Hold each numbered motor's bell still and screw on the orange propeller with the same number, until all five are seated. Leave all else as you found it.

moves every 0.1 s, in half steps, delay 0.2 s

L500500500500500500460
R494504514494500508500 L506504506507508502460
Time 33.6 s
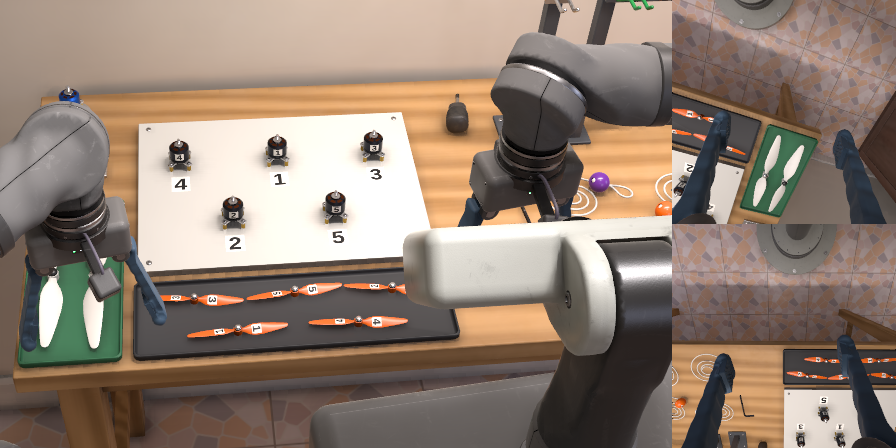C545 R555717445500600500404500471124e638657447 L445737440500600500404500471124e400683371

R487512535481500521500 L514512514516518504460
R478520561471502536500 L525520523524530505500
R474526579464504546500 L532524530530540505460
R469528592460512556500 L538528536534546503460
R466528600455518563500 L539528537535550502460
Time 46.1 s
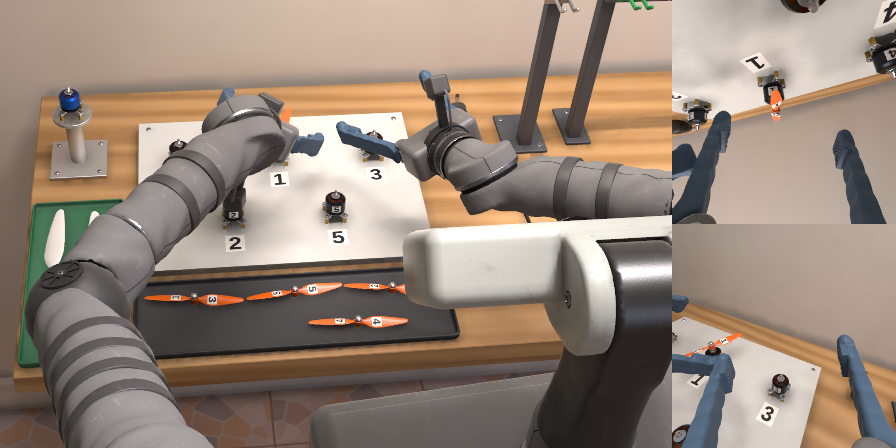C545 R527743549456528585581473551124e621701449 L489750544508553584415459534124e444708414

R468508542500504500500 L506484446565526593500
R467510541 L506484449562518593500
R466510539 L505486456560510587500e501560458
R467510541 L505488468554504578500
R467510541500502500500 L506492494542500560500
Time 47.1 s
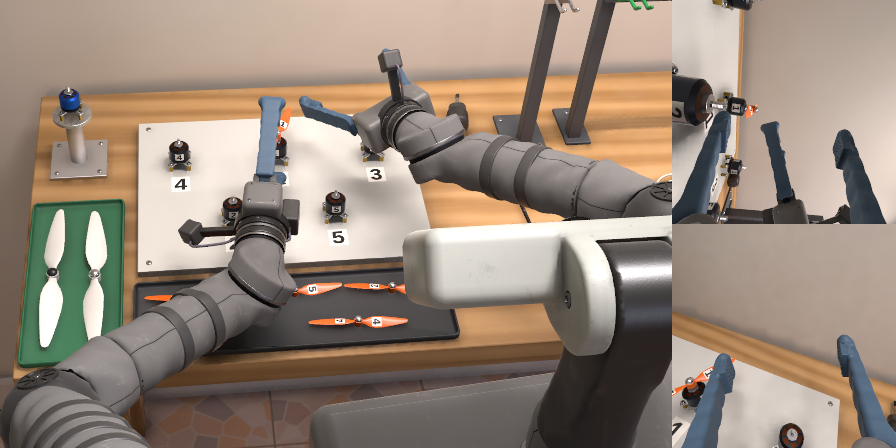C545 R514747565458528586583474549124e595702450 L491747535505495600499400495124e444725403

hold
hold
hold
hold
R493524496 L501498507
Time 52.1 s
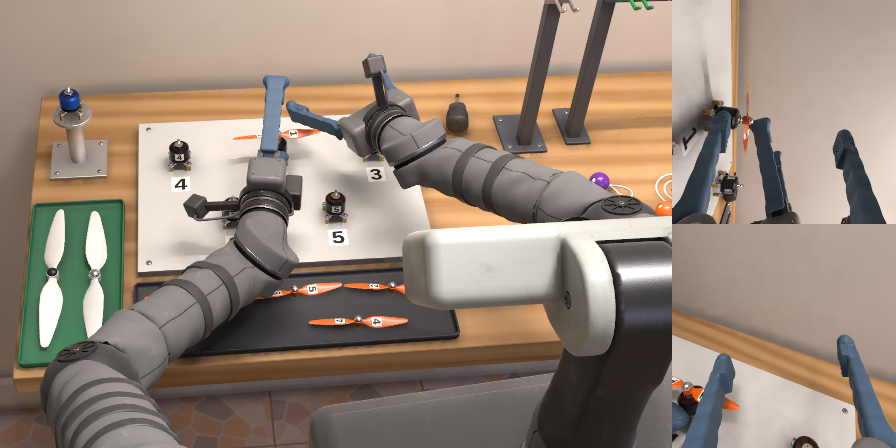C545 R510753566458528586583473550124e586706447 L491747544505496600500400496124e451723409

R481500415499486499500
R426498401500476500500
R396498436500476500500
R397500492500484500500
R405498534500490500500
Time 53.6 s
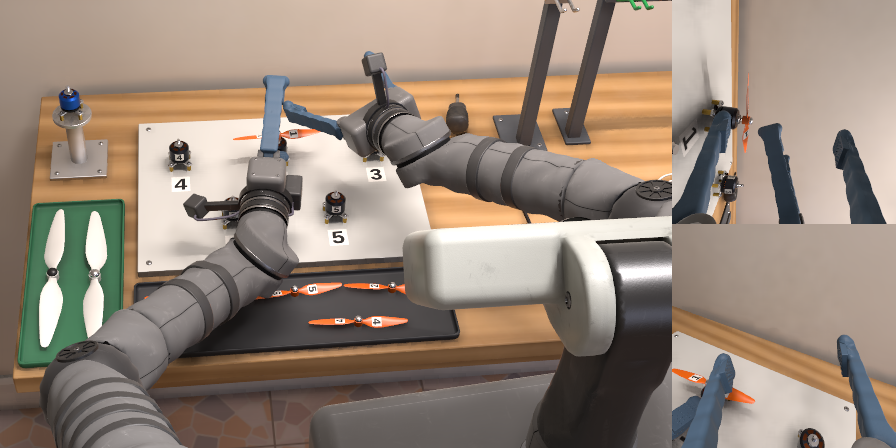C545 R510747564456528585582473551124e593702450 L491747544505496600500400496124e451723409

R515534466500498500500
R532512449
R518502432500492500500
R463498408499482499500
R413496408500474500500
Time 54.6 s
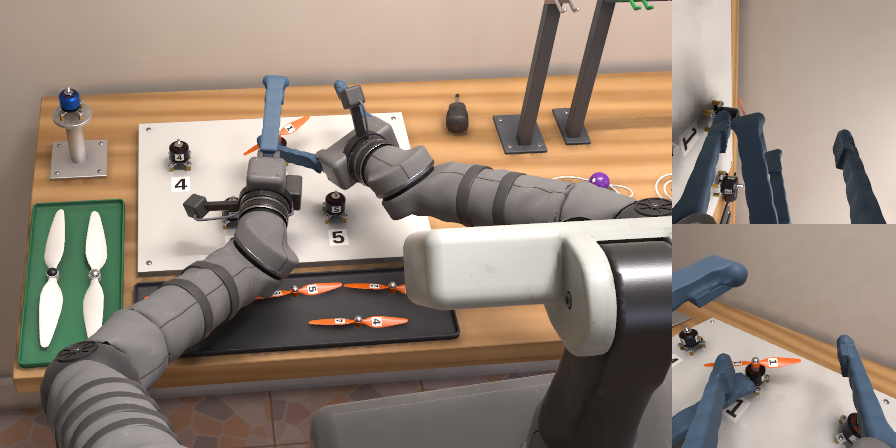C545 R495753554447528580575473560124e588706448 L491747544505496600500400496124e451723409

R549456502500506500500
R606468500500514500500
R613490527500518500500
R587504566500520500500
R553516591500520500500 L499498504
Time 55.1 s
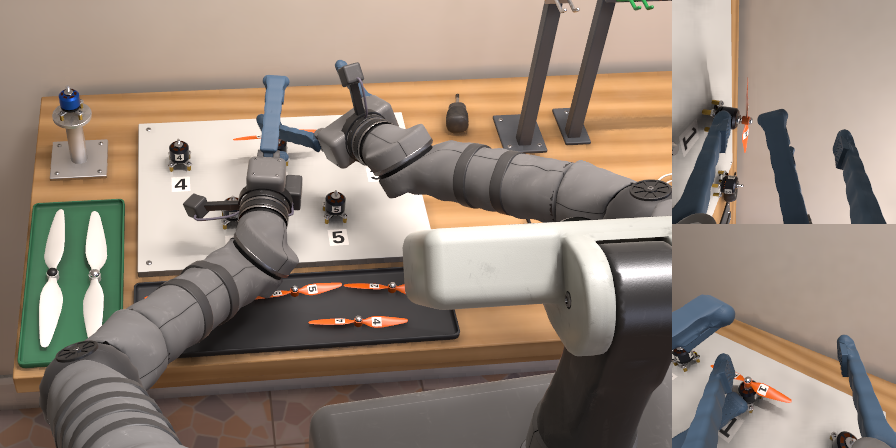C545 R502746556450528582578473557124e592702450 L491747544505497600500400497124e451723409

R523536570
R504550530500506500500
R506544489
R520528463500498500500
R535506450
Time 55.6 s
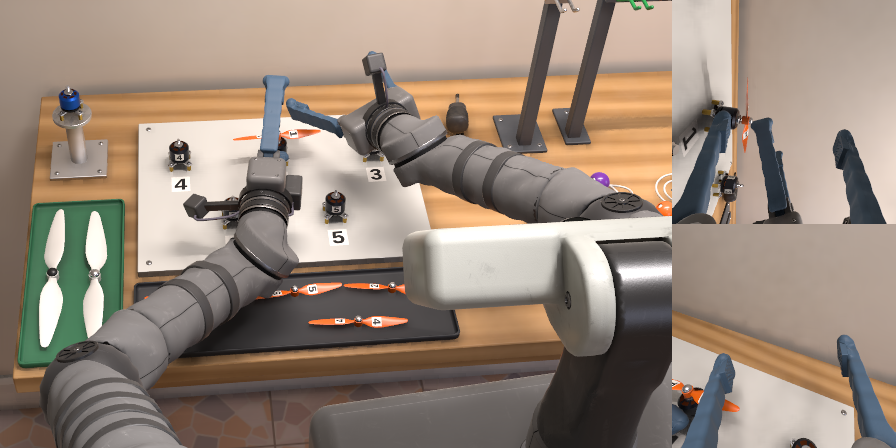C545 R510752567458528586583473550124e584706447 L491747544505496600500400496124e451723409

R508502428499490499500
R452498402500480500500
R408498414500474500500
R394500463500480500500
R402498517500488500500
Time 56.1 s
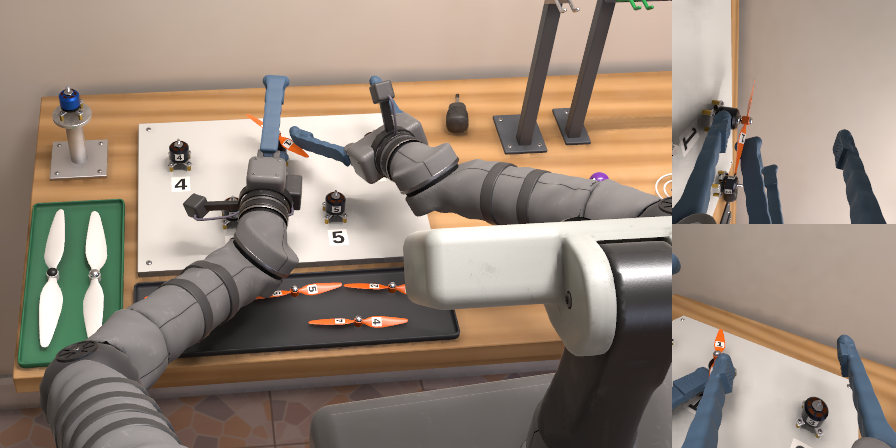C545 R507753552451528582578473556124e600707449 L491747544505497600500400497124e451723409

R416492540500494500500
R447470532
R491454514500502500500
R564458499500508500500
R610474501499514499500
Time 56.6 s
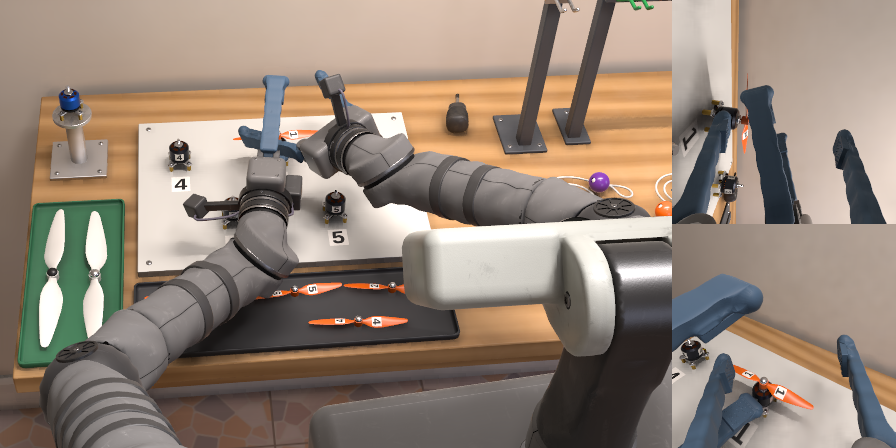C545 R492750555446528579575473560124e583706447 L491747544505496600500400496124e451723409

R610494535499518499500
R581506575500520500500
R548520590500520500500
R519540562500512500500
R503550520
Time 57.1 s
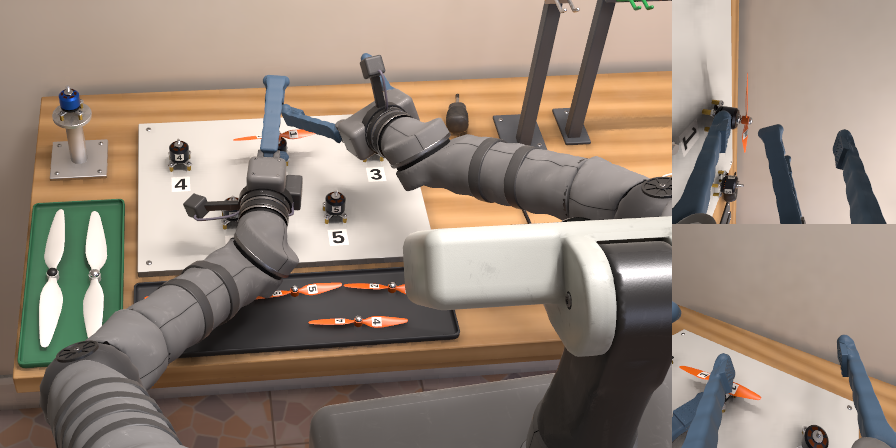C545 R509747564456528585582473551124e591702450 L491747544505497600500400497124e451723409

R507542482500500500500
R523524458
R535504447500498500500
R498500424500488500500
R440498402500476500500
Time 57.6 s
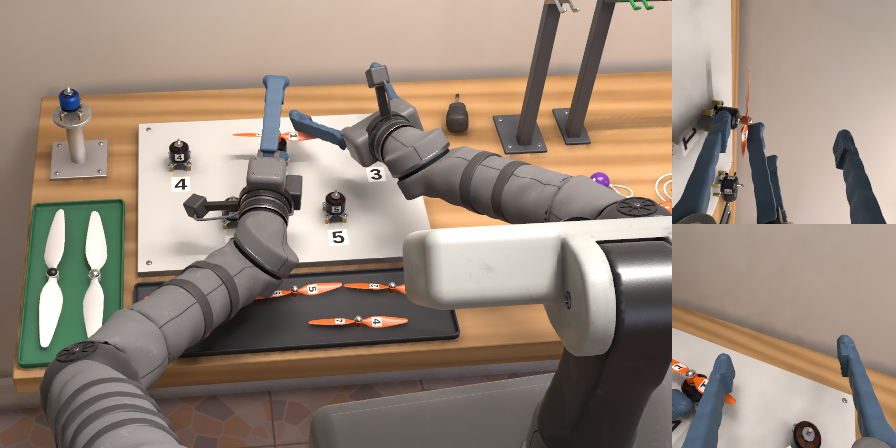C545 R512753564458528586583473549124e589706448 L491747544505497600500400497124e451723409

R402498422500474500500
R394498475500482500500
R402500526500490500500
R422488540
R454468528
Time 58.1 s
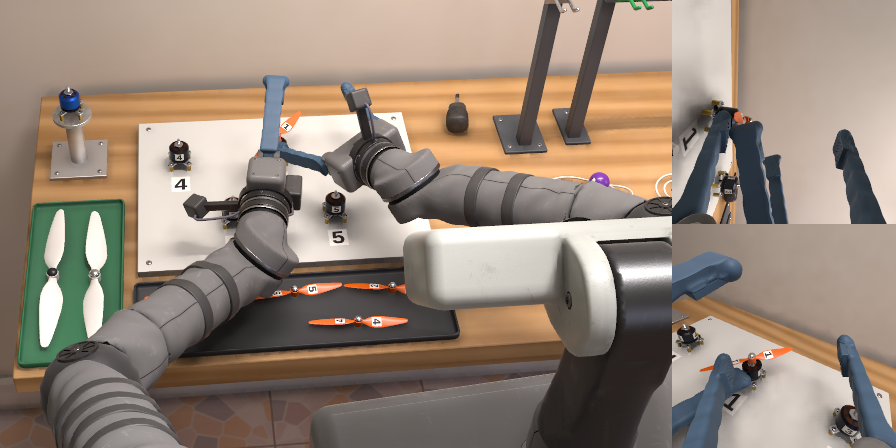C545 R499753552448528580576473559124e597707449 L491747544505496600500400496124e451723409

R508454511500502500500
R578460497500510500500
R613478507500516500500
R604496544500520500500
R574508582500520500500
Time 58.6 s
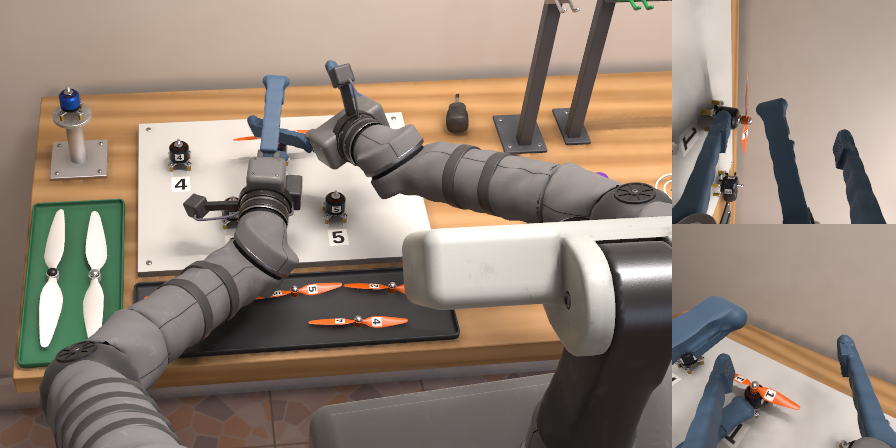C545 R501746555450528582578473557124e594701450 L491747544505497600500400497124e451723409

R546514587500518500500
R528510560
hold
hold
hold
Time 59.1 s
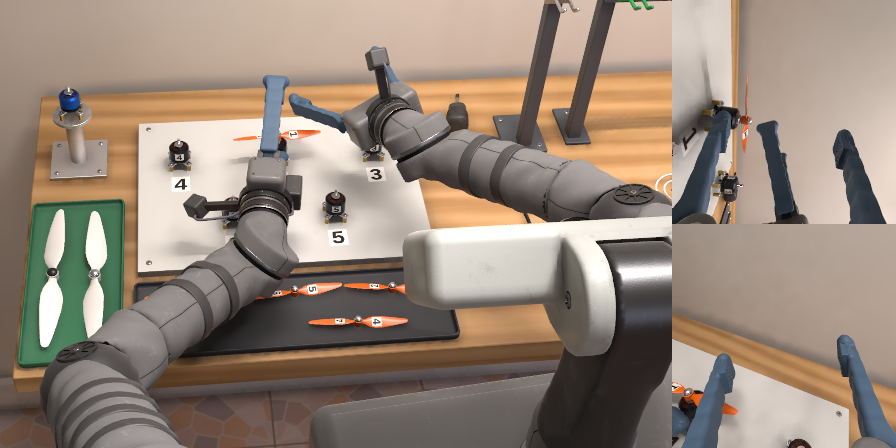C545 R512748568459528587583473549124e587702449 L491747544505497600500400497124e451723409

hold
R492524497
R486546491499498501500
R495544474499496501500
R516526459
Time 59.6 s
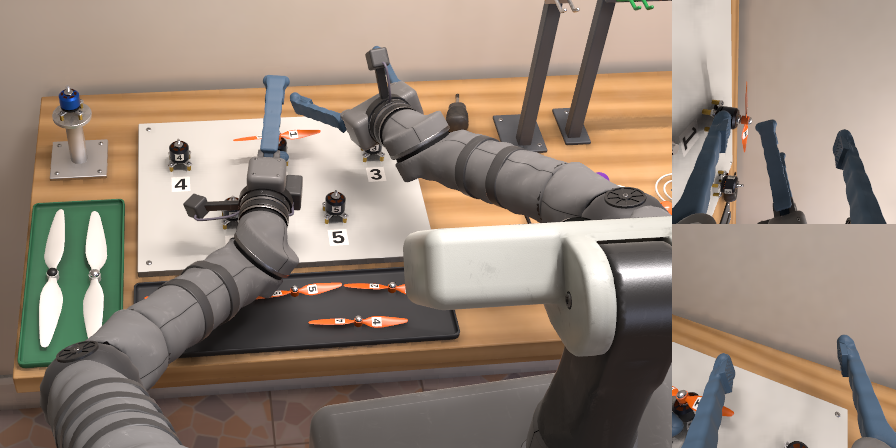C545 R511749568459528587583473548124e585703448 L491747544505497600500400497124e451723409

R535506450500498500500
R514500431499492499500e606490517
R456498406499480499500e569488511
R411496411500474500500
R394500458500478500500
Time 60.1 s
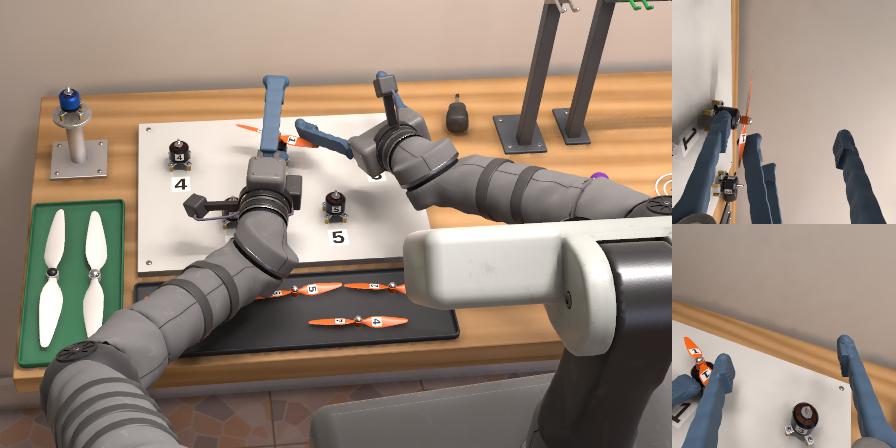C545 R512753557455528585581474552124e600705450 L491747544505497600500400497124e451723409

R401500510
R415496541500492500500
R443476533
R483456517500500500500
R551454501500508500500
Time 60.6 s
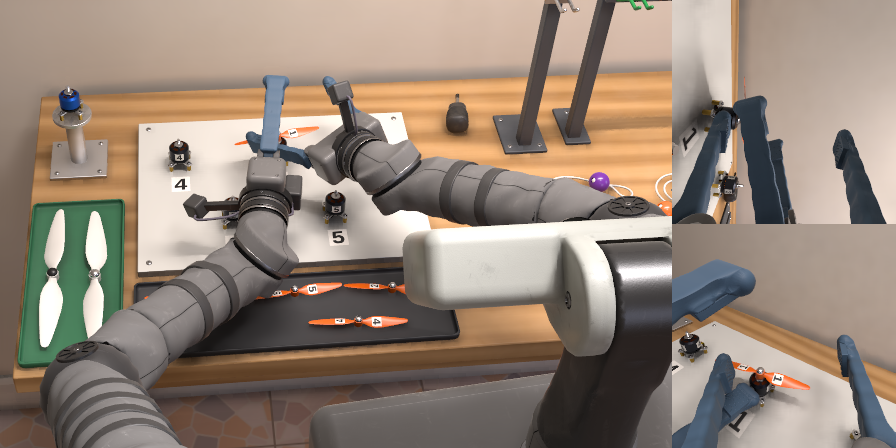C545 R494753555446528579575474560124e587706448 L491747544505496600500400496124e451723409

R603470497499514499500
R613492527499518499500
R587506566500520500500
R554516593500520500500
R523534570
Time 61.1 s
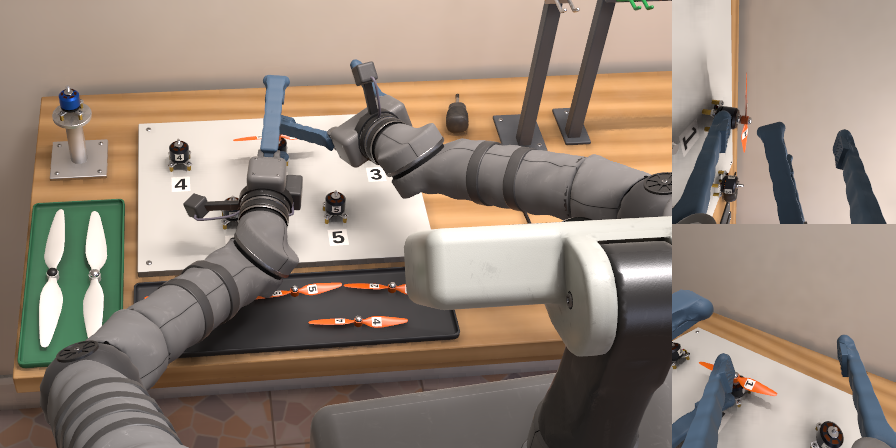C545 R507747559453529584580473554124e595700451 L491747544505497600500400497124e451723409

R505550531500506500500
R506544489
R520526463500500500500
R535506450500498500500
R514500431500492500500
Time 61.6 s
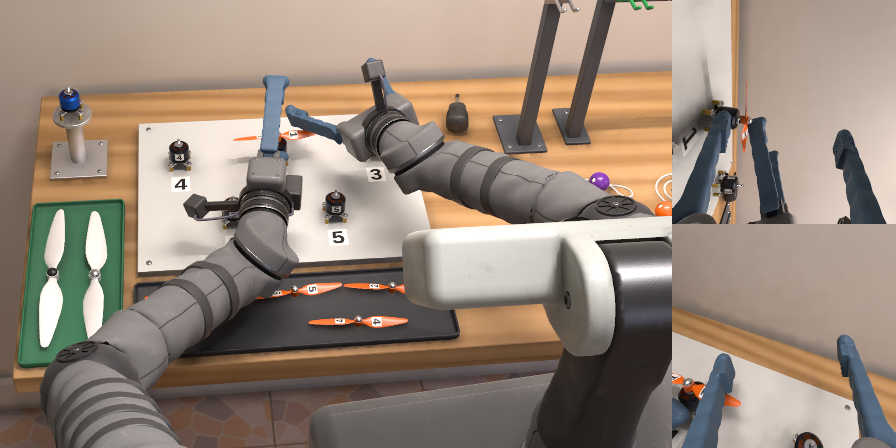C545 R511753565458528586583473549124e587705448 L491747544505497600500400497124e451723409

R456498406500480500500
R411498411500474500500
R394498458500478500500
R402500511
R415496541
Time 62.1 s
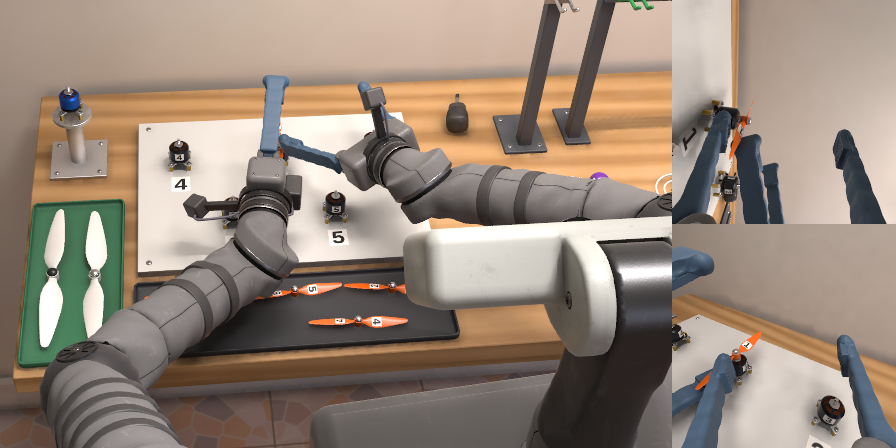C545 R505753551450528582578473557124e600705450 L491747544505497600500400497124e451723409

R443476533500496500500
R481458515500500500500
R551456501500506500500
R603470497499514499500
R613492530499520499500
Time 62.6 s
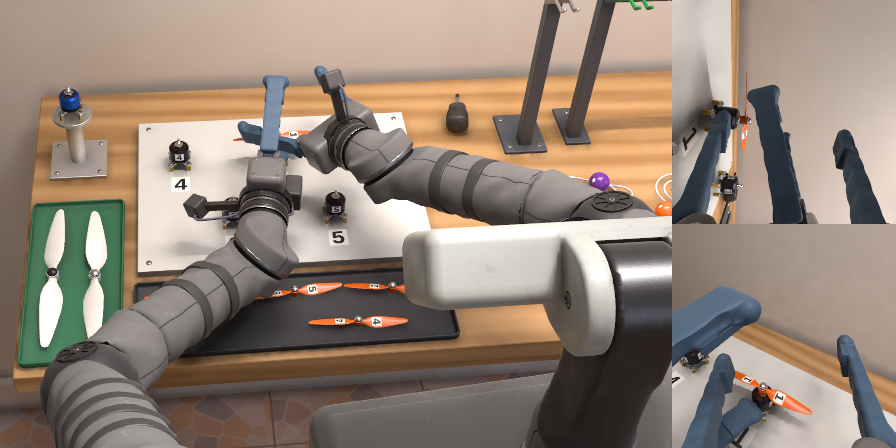C545 R492749556446528580575473560124e582704448 L491747544505497600500400497124e451723409

R588506568500520500500
R555516591500520500500
R525534568
R504550530500506500500
R504546490
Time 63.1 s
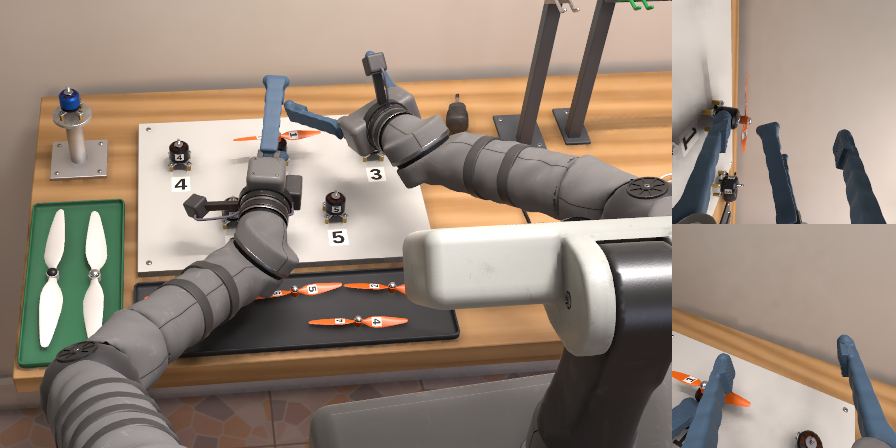C545 R510748566457528586582473550124e591701450 L491747544505497600500400497124e451723409

R519526465500498500500
R533506451
R518500435500492500500
R462496409500482500500
R415496410500476500500
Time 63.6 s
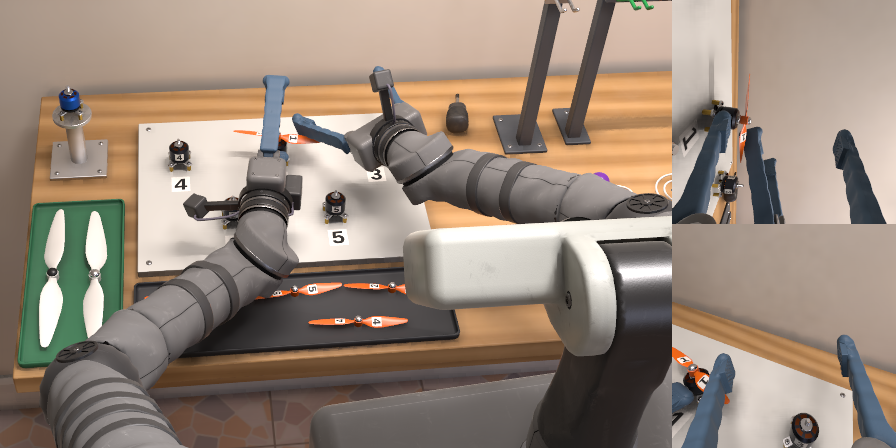C545 R513754561457528586582473550124e596705449 L491747544505497600500400497124e451723409

R395498452500478500500
R400500506
R413498540500492500500
R439480535
R476460518
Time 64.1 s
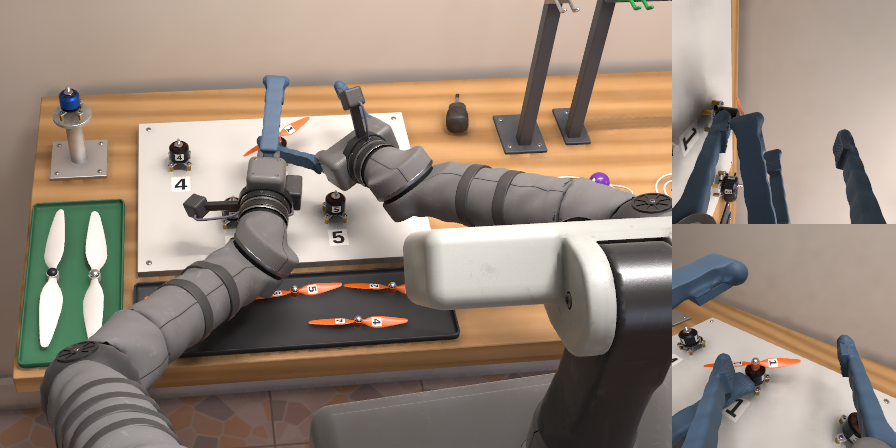C545 R495753554447528580575473560124e587706448 L491747544505496600500400496124e451723409

R544456502500506500500
R602468496499514499500
R614490523499518499500
R590504561500520500500
R558514591500520500500
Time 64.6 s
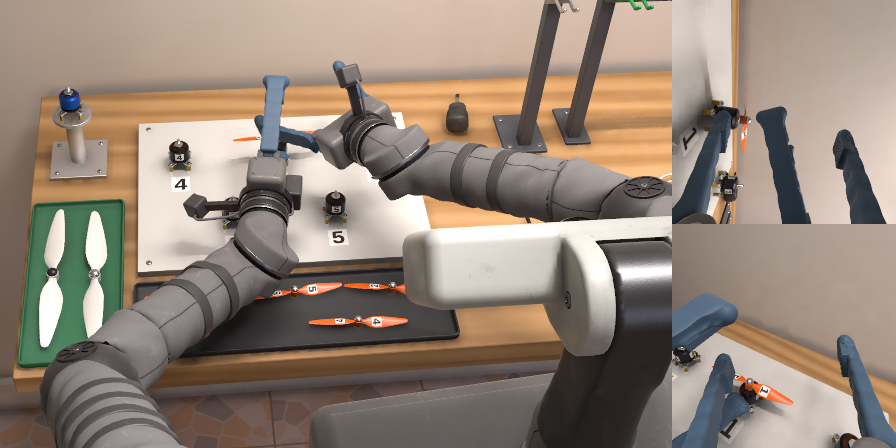C545 R504747556451529582578473556124e595700451 L491747544505497600500400497124e451723409

R529530575 L499498504
R507548538
R503548494500502500500
R515530466500500500500
R532508452500498500500
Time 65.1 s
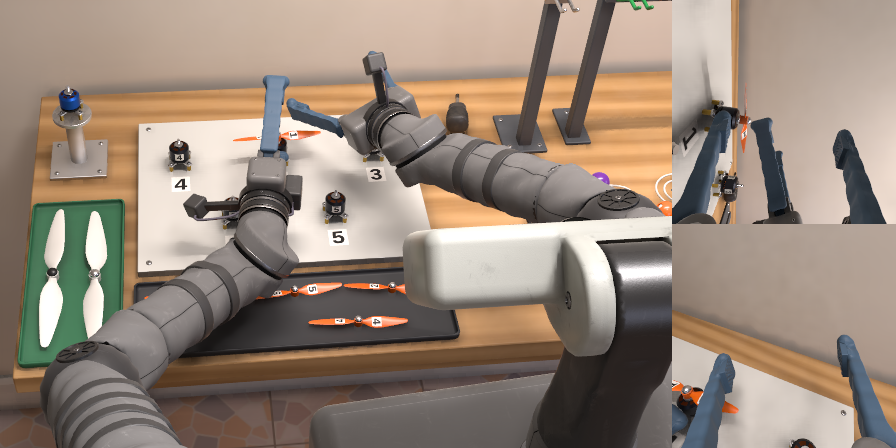C545 R510753567458529586583473550124e583705447 L491747544505496600500400496124e451723409

R525500439500494500500
R474496416500484500500
R422496406500476500500
R396498442500478500500
R398500496500484500500
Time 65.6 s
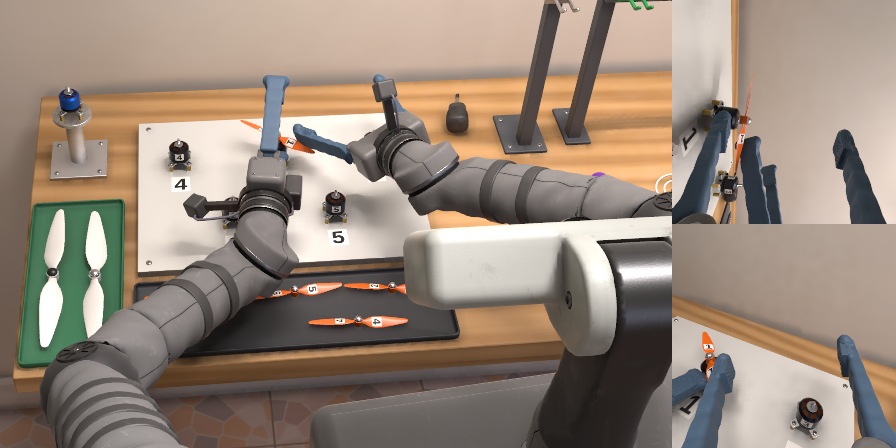C545 R511753556454528584580473553124e599705450 L491747544505497600500400497124e451723409

R408500537
R433484537
R467462521
R530456505500504500500
R595464494500512500500
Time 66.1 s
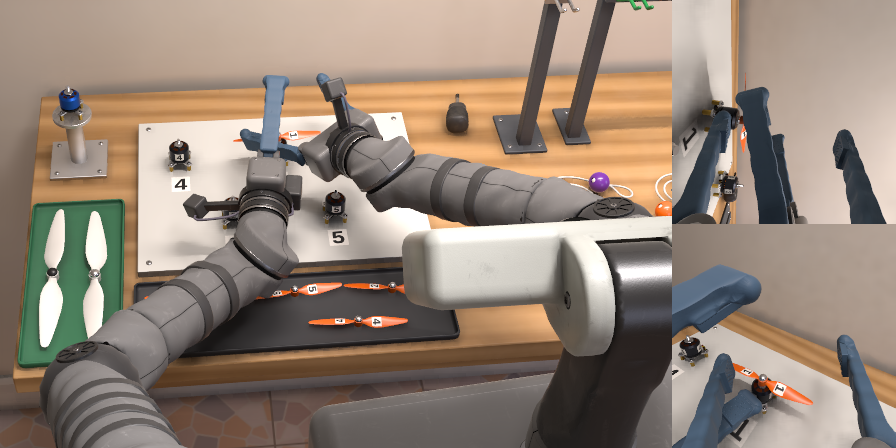C545 R492751556446528579575473560124e582704447 L491747544505496600500400496124e451723409

R614486517499518499500
R595502555499520499500
R563512587500520500500
R533526580500516500500
R511546545500508500500
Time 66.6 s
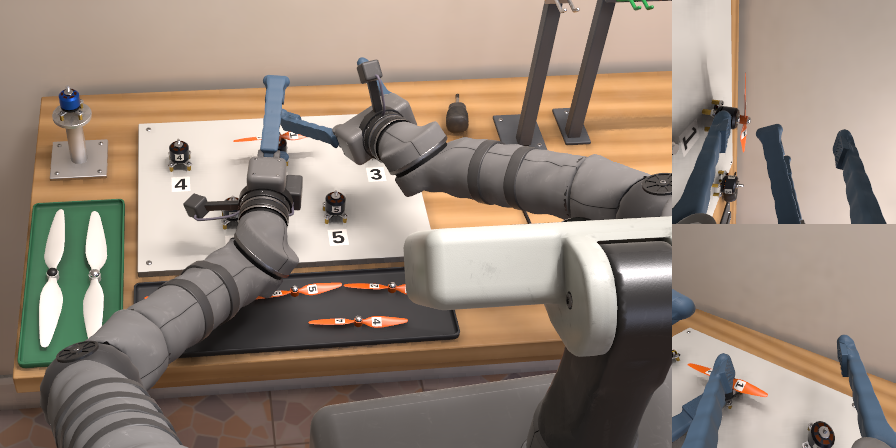C545 R508747562455529585581473552124e592700451 L491747544505497600500400497124e451723409

R498546507500502500500 L498496507
R500528483 L498494510
R510508462500498500500 L498492516
R516500442500494500500 L498490518
R505500428500490500500e603488517 L498488521
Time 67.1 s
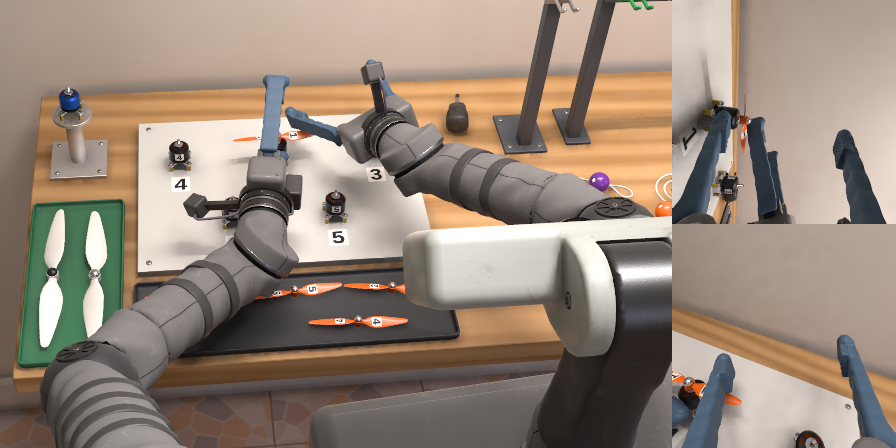C545 R510753565458528586583473549124e587705448 L491747544505497600500400497124e451723409

R483502425500486500500 L497486523508498500500
R463502439500484500500 L500484523
R454504458499486501500 L504484521
R456504478497490500500 L508484520
R462504490499492499500 L515484519
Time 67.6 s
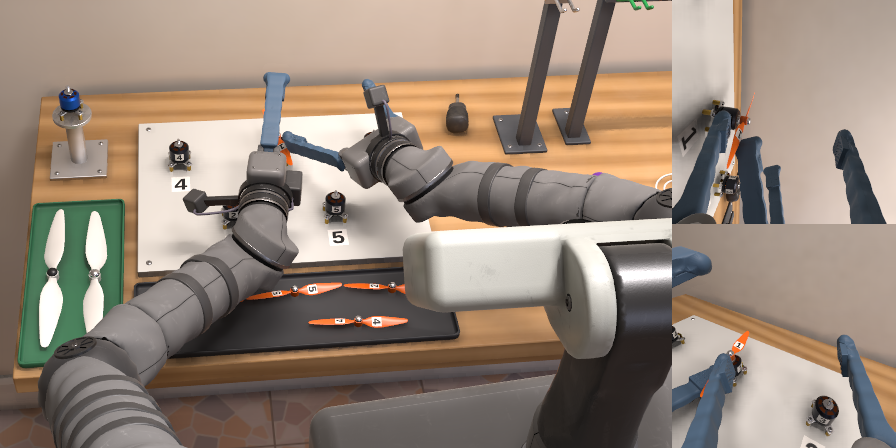C545 R508753552451528583579473555124e600704450 L491747545505501600500400501124e451722409

R472502494 L518484519e535500516
L521484519
R487504498499498501500
R490504498
hold
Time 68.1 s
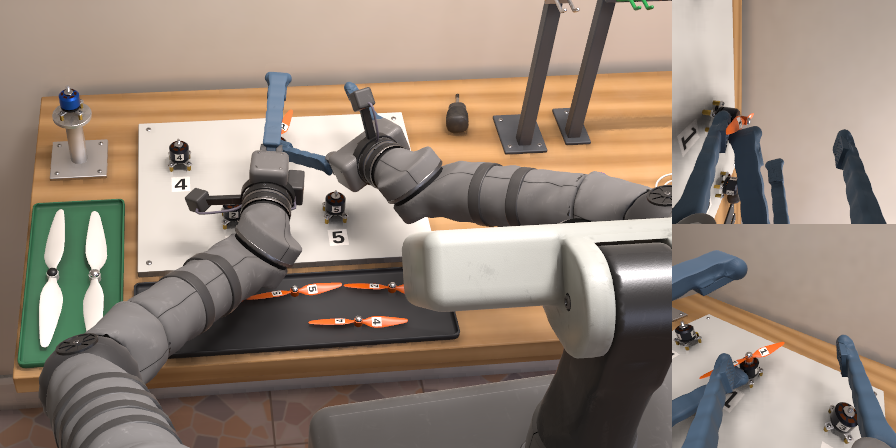C545 R503753551449529581576472558122e598703450 L491747545504501600502400501124e451721410

hold
hold
R500484492 L508492509
R510466482 L497498494
R526456472 L493500467
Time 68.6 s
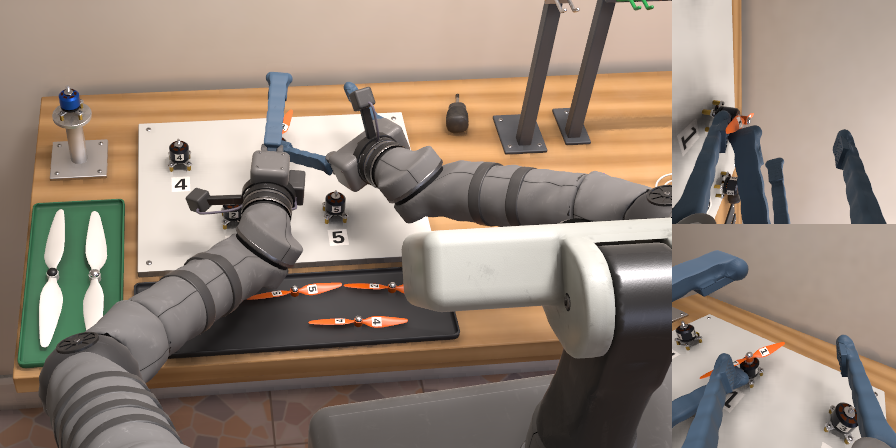C545 R503753551448529580576473559122e598703450 L492747545504501600502400501124e451721410

R537458469 L488502439
R529472472 L490500415
L494494411e437520444
L497482431
L498472452
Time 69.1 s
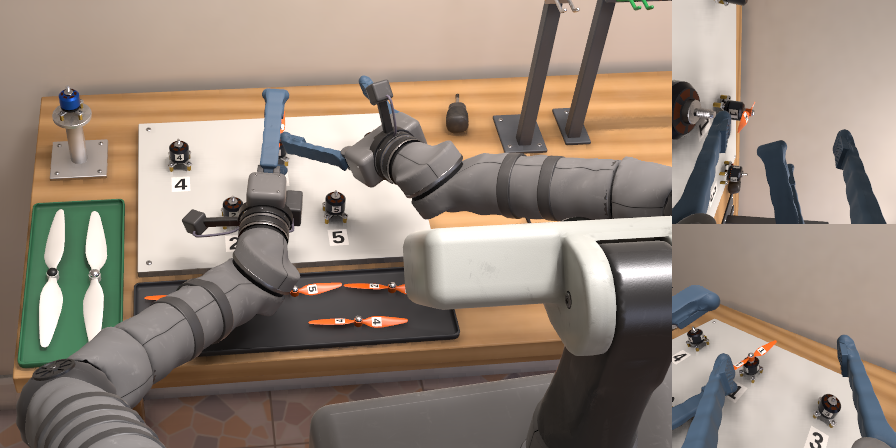C545 R508745545448529580576473559124e609698452 L491747534504496600500400496124e443726402

R501500501 L499476473
hold
hold
hold
R500500500
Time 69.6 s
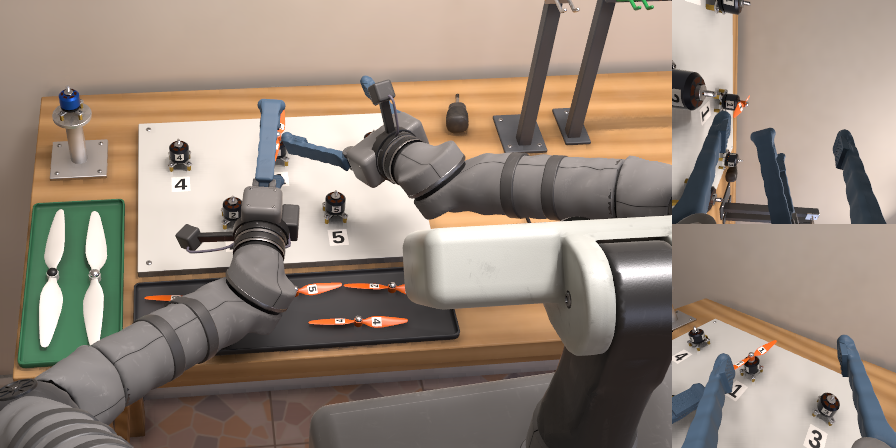C545 R508745545448529580576473559124e609697452 L490743527504495600500400495124e438726399

hold
R500498497500502500500 L506504489492492494460
R500496492500504500500 L515512466479480484460
R502494487501506501500 L525522442459468475460
R502492484501508501500 L534534423442462470500e535534496
R502492482501508501500 L542542409427464465460e547534502
